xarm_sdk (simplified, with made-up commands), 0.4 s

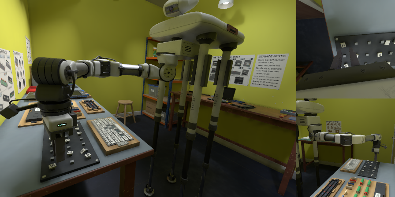R 792 200 38, -1 0 -100, 15 -99 0, 24. Base. Camera 803 602 284, -59 -78 -21, -81 59 8
arm.set_servo_cartesian([791.8, 200.1, 38.4, 179.9, 0.4, 8.6])
arm.set_gripper_position(183)
base.move(0.0, 0.0, 0.0)

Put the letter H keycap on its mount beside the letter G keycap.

arm.set_servo_cartesian([808.2, 206.3, 20.9, 180.3, -0.1, 9.3])
base.move(-0.1, -0.1, 0.0)
